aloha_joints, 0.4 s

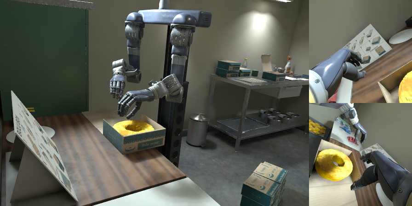R joints -39 -5 3 113 23 -49 -24, 369 89 998, 24 34 -91, 52 74 42, 94, tips 15 -7 124, 22 101 126, 4 101 126, -13 101 122, -28 101 104. L joints 33 8 6 101 52 -68 -56, 504 335 1012, 47 -12 -87, -85 22 -49, 25, tips 15 -27 125, 21 -67 125, 3 -67 125, -13 -68 121, -27 -70 109. Torso joints 705. Base. Camera 1044 1113 1358, -64 -71 -29, -76 65 8
[0.578, 0.138, 0.112, 1.755, 0.915, -1.181, -0.983, 0.26, 0.015, -0.027, 0.125, 0.021, -0.067, 0.125, 0.003, -0.067, 0.125, -0.013, -0.068, 0.121, -0.027, -0.070, 0.109, -0.680, -0.093, 0.059, 1.971, 0.397, -0.858, -0.426, 0.97, 0.015, -0.007, 0.124, 0.022, 0.101, 0.126, 0.004, 0.101, 0.126, -0.013, 0.101, 0.122, -0.028, 0.101, 0.104, 0.705, 0.000, 0.000, 0.000]

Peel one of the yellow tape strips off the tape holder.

[0.578, 0.137, 0.112, 1.757, 0.916, -1.182, -0.983, 0.26, 0.015, -0.027, 0.124, 0.020, -0.068, 0.125, 0.003, -0.067, 0.125, -0.013, -0.068, 0.121, -0.027, -0.069, 0.109, -0.680, -0.094, 0.059, 1.971, 0.397, -0.858, -0.426, 0.97, 0.015, -0.007, 0.124, 0.022, 0.101, 0.126, 0.004, 0.101, 0.125, -0.013, 0.101, 0.122, -0.028, 0.101, 0.104, 0.705, -0.001, 0.000, -0.020]
